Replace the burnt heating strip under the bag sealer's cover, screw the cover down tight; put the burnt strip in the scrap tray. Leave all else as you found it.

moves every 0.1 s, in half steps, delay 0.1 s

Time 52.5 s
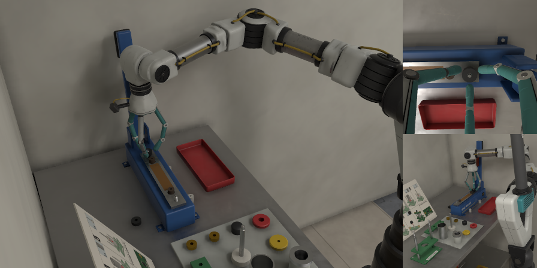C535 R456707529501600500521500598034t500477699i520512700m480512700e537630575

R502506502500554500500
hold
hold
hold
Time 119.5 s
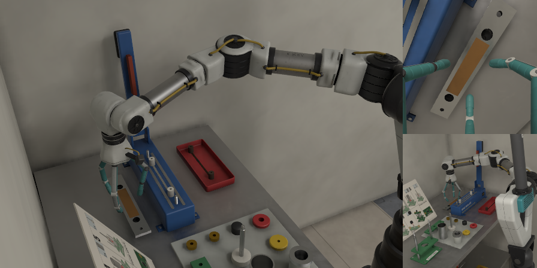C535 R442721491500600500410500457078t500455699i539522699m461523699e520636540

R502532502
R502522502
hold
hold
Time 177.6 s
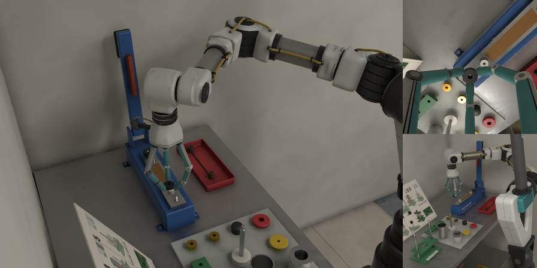C535 R477698478499600500572501569021t500483699i515509699m486508699e527630558

R510524502
hold
hold
hold
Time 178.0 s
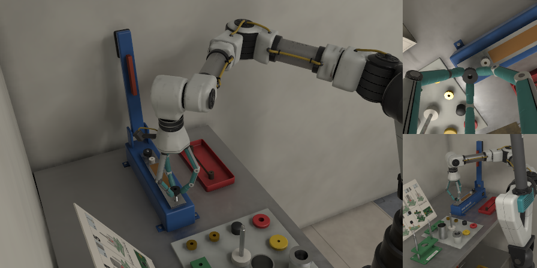C535 R480702478500600500558500582021t500483699i515509699m486508699e527632559

hold
R500506502500498500500i482486492m518487492
R502508502
R502512502500496500500
R502512502500496500500
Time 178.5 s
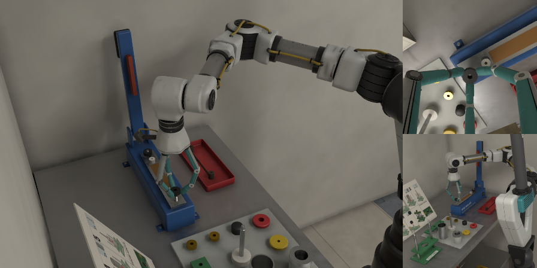C535 R480703478500600500557500582021t500483699i515509699m486508699e527632559

R502514502498494500500
R502514502
R502516502500496500500
R502516502
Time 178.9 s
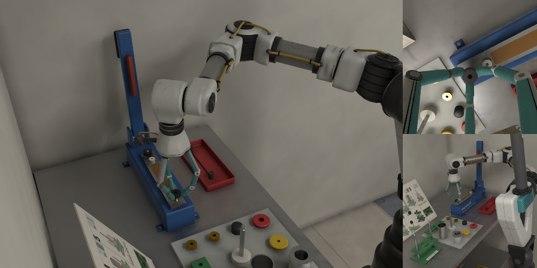C535 R480705478500600499555500584021t500483699i515509699m486508699e527633559

R502518502500498502500
R500518502
R502514504
hold
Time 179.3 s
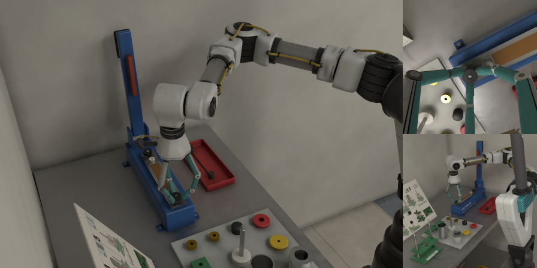C535 R480708478500600500554500584021t500483699i515509699m486508699e527634559

hold
R500506502500546498500t500517494i480485491m519486491
R500506502500590498500t500518494i479484491m520485491e495496488
R498506502500626498500t500519494
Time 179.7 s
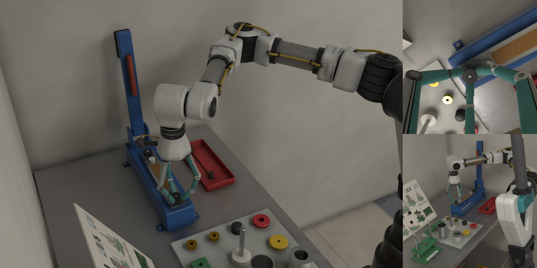C535 R480708478500600500563500578021t500483699i515509698m486508698e527635559

R498506502500638500500
R498506502500644500500e496492490
R498506502500644500500
R498506502500646500500
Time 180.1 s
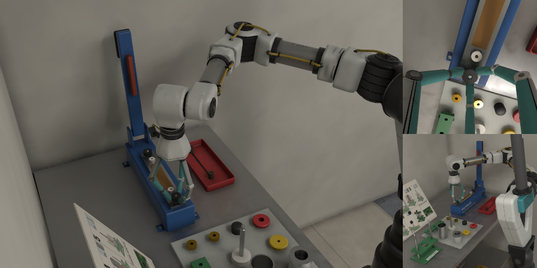C535 R480708478500600500599500512021t500483699i515509699m486508699e527634559

R498506502500646500500e496492490
R498506504500646500500
R498506504500644500500i478485491m519483491
R498506504500644500500e496498492
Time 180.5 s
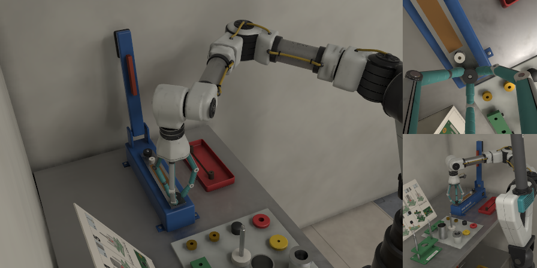C535 R480708478500600500577500436021t500483699i515508699m486508698e527633558

R498506504498646498500
R498506504498646498500e498492494
R500506506500646500500
R500506504500644500500
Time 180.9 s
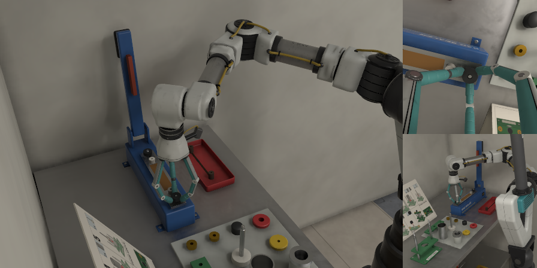C535 R479708478500600499506499400021t500483699i515508699m486508698e527632559

R500506504500644500500e498494494
R500506504500646500500
R500506504500646500500
R500506504500646500500e496492490
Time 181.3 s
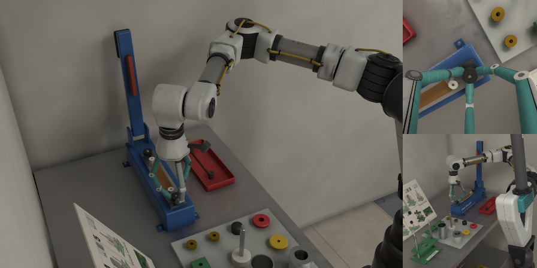C535 R479708478500600500432500427021t500483699i515508699m486507698e527631558

R502506504500646500500
R502506504498646500500
R502506502498644500500e498492494
R500506502498644500500
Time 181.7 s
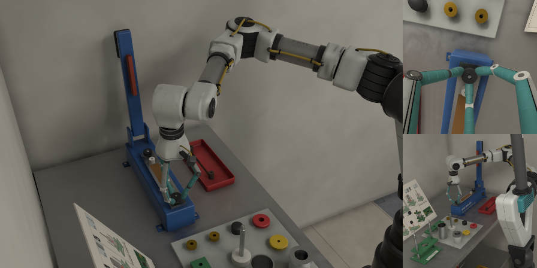C535 R479708478500600500400500500021t500483699i514508698m486507699e527630558

R500506502500644500500
R500506502500646498500e496494490
R500506502500646500500
R500506502500646500500i481485491m521485491e497488488
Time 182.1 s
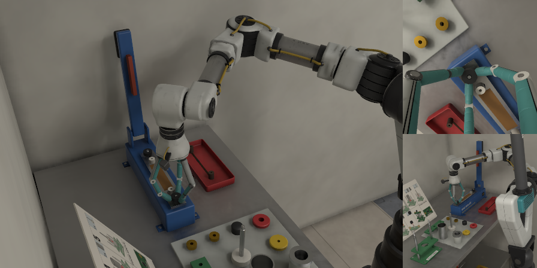C535 R479708478500600500431500573021t500483699i514508698m485507699e527629558

R500506502500638500500
R500506502500600500500
R500506502500556500500
hold
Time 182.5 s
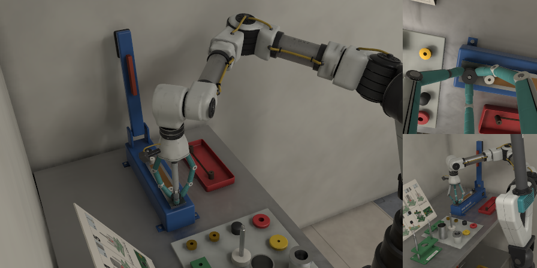C535 R480708478500600500494500600021t500483699i514509698m485507699e527628558

Ri481483491
R498506502
hold
Rt500510497i490491496m511492496
Rt500501500i500500501m501500500
Rt500499500i501500500m499500500
Rt500498500i501500500m499500500
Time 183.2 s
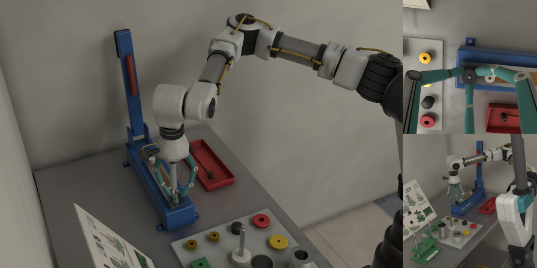C535 R480708478500600500499500600022t500482699i514509699m484508699e527628558

Rt500498500i502500500m499500500
Rt500497500i503501500m499500500
R502502502m498501500
hold
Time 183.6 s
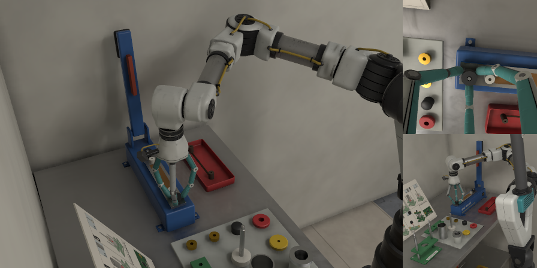C535 R479709478500600500499500600027t500480699i517510699m482509699e527628558

hold
Rt500499500i501501500m499501500
R502498504500476500500
R502494504500434500500i502501500m500501500
R500490502498396500500m500501500e498500496
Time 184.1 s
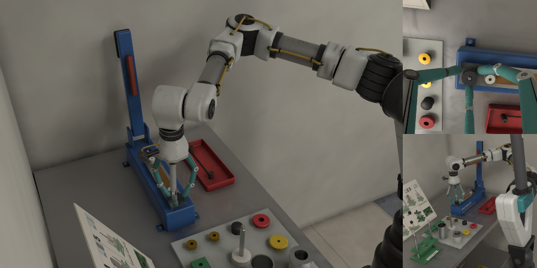C535 R479709478500600500497500600032t500477699i519511699m480511700e527628558

R500490502498374500500e498500496
R500492502498366500500t500499500e496500492
R502496502500362500500e496502492
R502500502500362500500
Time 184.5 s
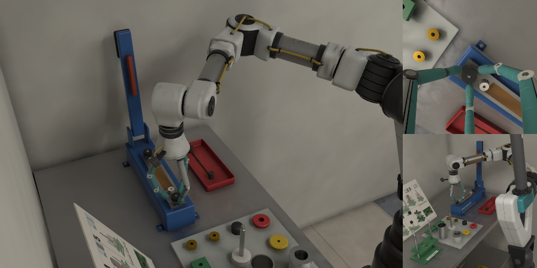C535 R479707478500600500438500578034t500477699i520512699m480511700e527629558

R502500502500362502500
R500502502500362500500e496508494
R500502504500360500500
R500502502500360500500e496500492
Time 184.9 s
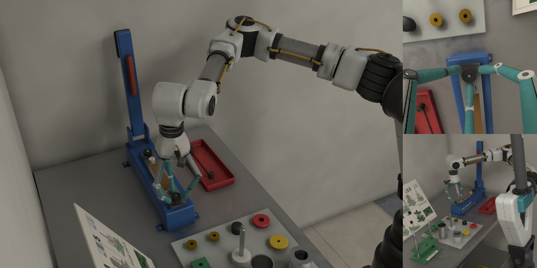C535 R479707478500600500401500511034t500476699i520512699m480511700e527630559

R502502502500360500500
R502502502500362500500
R502500502500362500500e496506494
R500502502500362500500
